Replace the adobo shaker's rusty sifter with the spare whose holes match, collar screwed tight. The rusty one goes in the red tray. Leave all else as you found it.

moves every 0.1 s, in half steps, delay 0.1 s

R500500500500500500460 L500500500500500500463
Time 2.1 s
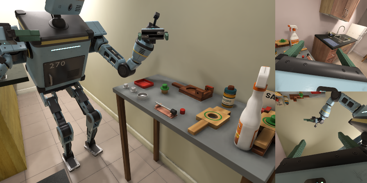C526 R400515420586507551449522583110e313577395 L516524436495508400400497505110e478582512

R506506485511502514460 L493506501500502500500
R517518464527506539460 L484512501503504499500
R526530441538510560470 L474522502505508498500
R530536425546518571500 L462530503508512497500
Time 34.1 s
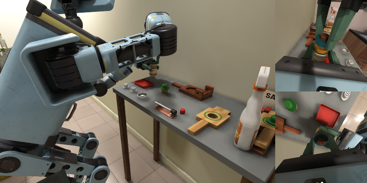C526 R521563475500600500401500516042e522522400 L522571472557519420419500442044e432605491

R500500500502388501500
R500498500501388498500
R500498500501390498500
R500500500500390500500
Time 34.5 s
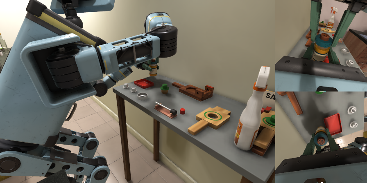C526 R521563475500600500416500446042e522523400 L522571472557519420419500442044e432604491

R500500500500390500500 L500500500
R502500501500390500500
R501500503502390501500
R499500502502390501500
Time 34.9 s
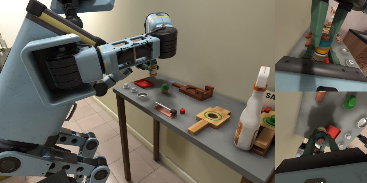C526 R521563475500600499484499401042e522523400 L522571473557519420419500442044e432604491

R500498500500390500500
R500498500500390500500
R500498500502390501500e500492500
R502498501503390499500
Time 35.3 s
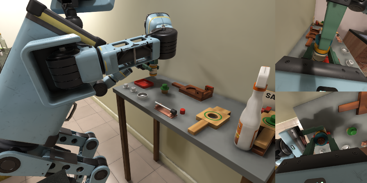C526 R521563475499600500570500429042e522524400 L522571473557519420419500442044e432605491

R502496501503390499500
R500498500500398500500
R500498500500436500500
R499500502500476500500
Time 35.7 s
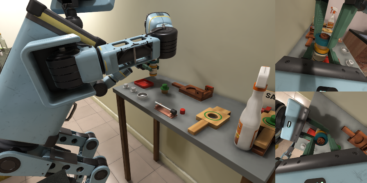C526 R521562475499600500599501489042e522524400 L521571472557519420418500442044e432605491

hold
hold
R500478500
R504458493500502500500
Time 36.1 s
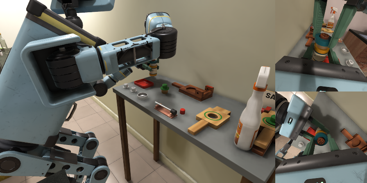C526 R521561476499600500600501491042e522523401 L522571473557519420418500442044e432605491

R518468469500508500500e509468469
R533496445500512500500e523478442
R536536440500514500500
R532568447500516500500
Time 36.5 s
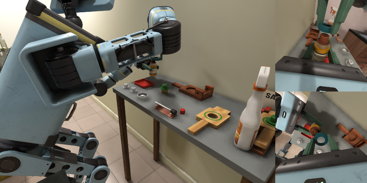C526 R525558467500600500599500485042e524518394 L521571472557519420418500442044e432604491

R526582459500514500500
R523590465500512500500
R517590471500512500500
R514584478500512500500
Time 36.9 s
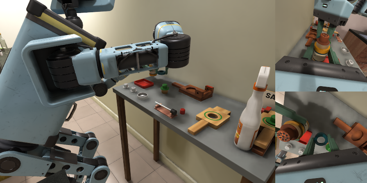C526 R531577458500600500597500475042e529528383 L521571472557519420418500442044e432605491

R507568486
R504550493
R501536498
R500526500
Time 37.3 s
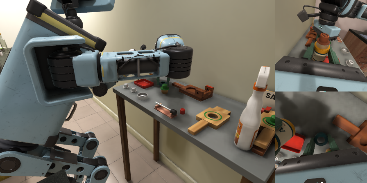C526 R533590456500600500596500471042e530536379 L521571472557519420418500442044e432605491

R500516500
hold
hold
R500500500500500500511
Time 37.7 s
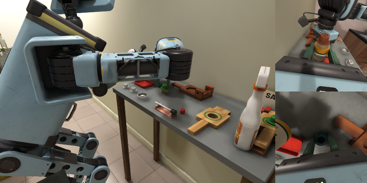C526 R533593456500600500596500471042e530538379 L521571472557519420418500442044e432605491

hold
hold
hold
R500496500
R500478500
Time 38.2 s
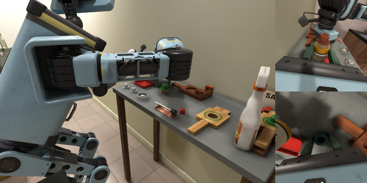C526 R533593456500600500596500471053e530538379 L521571472557519420418500442044e432605491

R499454502
R498428504
R497410505
R493402510
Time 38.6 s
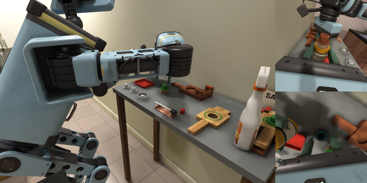C526 R532581456500600500596500471053e530531380 L522571472557519420418500442044e432605491

R487404516500502500500e491444518
R482414527507508495500
R477428540517516489500
R470444554530524486500
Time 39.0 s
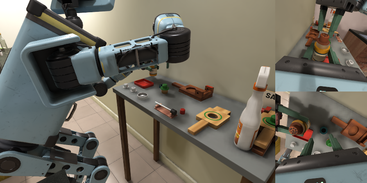C526 R529561461503600504594499467053e528520384 L521571472557519420418500442044e432605491

R464464565538528484500
R467490559534526486500
R472514549528520490500
R485530528516512495500
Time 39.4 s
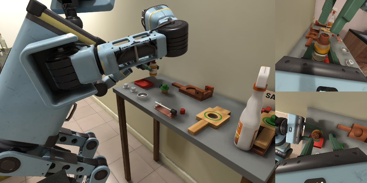C526 R522555474517595527586499449053e527520386 L521571472557519420418500442044e432605491

R495534509
R500522500
hold
hold
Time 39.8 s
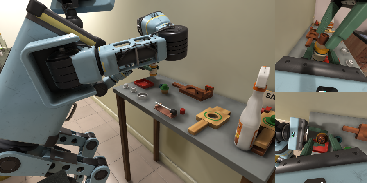C526 R521561476519593530584500446053e527522386 L522571472557519420418500442044e432605491

R500500500500500500463
hold
hold
hold
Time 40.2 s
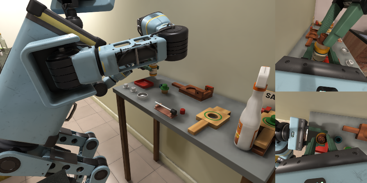C526 R521561476519593530584500446023e527522386 L521571473557519420419500442044e432605491

hold
hold
R501496498
R500478496500500500490
R498460490
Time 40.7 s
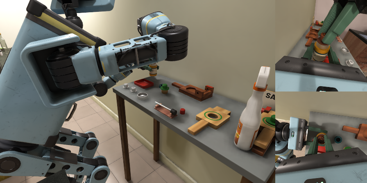C526 R521560476519593530584500446021e527522386 L521571472557519420418500442044e432605491

R494454463500498500500
R488462440498496499500
R470502449497494501500
R451544472496494503500
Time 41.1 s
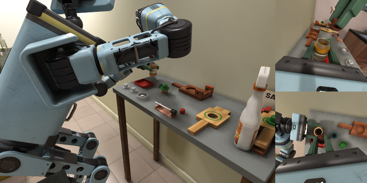C526 R519552467519593531585500448021e528518380 L521571472557519420418500442044e432605491

R449570498497496501500
R455580513499496502500e501532521
R468584515e500534518
R482580509e502538510
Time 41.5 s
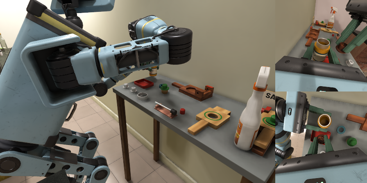C526 R508570468517594530587500451021e529526381 L521571473557519420418500442044e432604491

R489566503e501536507
R495548502
R499522502
R500508500
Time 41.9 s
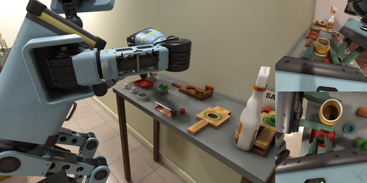C526 R507580468517594530587500451021e529531382 L522571472557519420418500442044e432604491

hold
hold
R500522500
R499542502
R502544501501498498500
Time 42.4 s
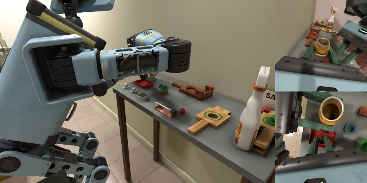C526 R507582468517594530587500451021e529533382 L521571472557519420418500442044e432604491

R502530501
R500516500500500500500
hold
hold
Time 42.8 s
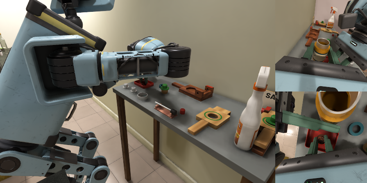C526 R507590468517594530587500451021e529537382 L521571472557519420418500442044e432604491

hold
R500500500500500500519
hold
hold
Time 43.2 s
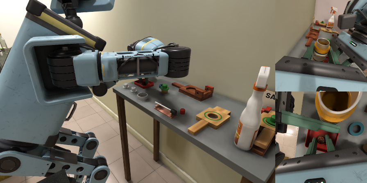C526 R507590468517594530587500451040e529537382 L521571472557519420418500442044e432604491

hold
R498490499
R498472499
R483460493498496499500
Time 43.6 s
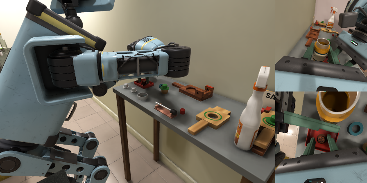C526 R507587468517594530587500451040e529535382 L522571472557519420418500442044e432604491

R459456483497490501500
R436464476497486501500
R423478471497486501500
R419492469497486501500
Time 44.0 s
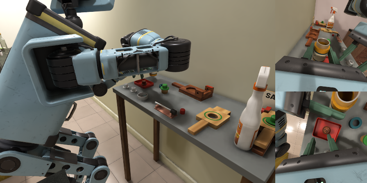C526 R496580464514594530591499458040e529531382 L521571472557519420418500442044e432604491

R423498471499486502500
R436506476500488500500
R458518485500490500500
R479520493499494502500
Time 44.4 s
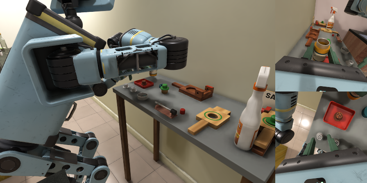C526 R481580459512594531594499467040e528530386 L521571472557519420418500442044e432604491

hold
hold
hold
R505518507
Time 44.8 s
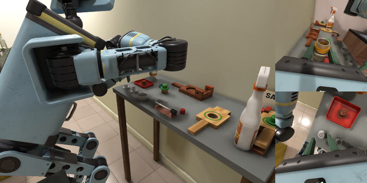C526 R479582458510595530595500469040e528532387 L521571472557519420418500442044e432604491

R509536514
R507540513e500516504
R503532511
R502518505
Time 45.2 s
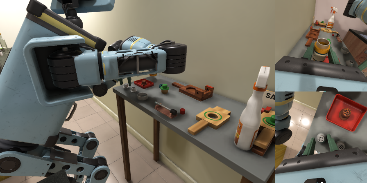C526 R481590461510595530595500469040e528536388 L521571472557519420419500442044e432605492

R501506503
hold
hold
R500500500500500500475
hold
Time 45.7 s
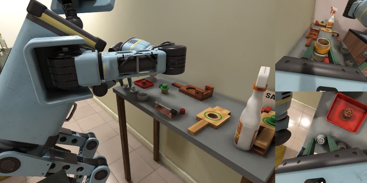C526 R481590461510595530595500469039e527536388 L521571472557519420418500442044e432605492

hold
hold
R500496500
R503476499
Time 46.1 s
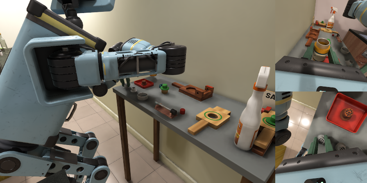C526 R481590461510595530595500469021e527536388 L521571472557519420418500442044e432605492

R513454498500502500490
R531434496500506500500
R550424494498510499500
R560420493498512499500
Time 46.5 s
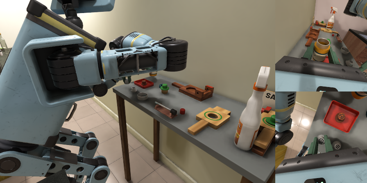C526 R484581461511595530594500467021e528531386 L521571472557519420418500442044e432605492

R568422495500510500500
R572426501500510500500
R575434512500512500500
R576444531500514500500
